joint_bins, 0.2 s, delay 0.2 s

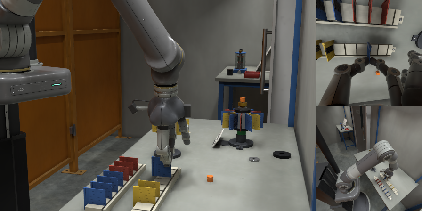R joints 2 41 20 110 -20 38 -100, 543 161 941, -5 12 -99, -39 91 13, 0, tips 0 -11 175, 30 110 168, 0 9 177, -30 112 168. Torso joints 871. Base. Camera 1180 -692 1296, -61 77 -20, 79 62 0

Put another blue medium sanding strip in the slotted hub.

117 121 130 130 129 131 139 0 128 128 128 128 124 130 128 128 128 128 124 130 128 128 128 128
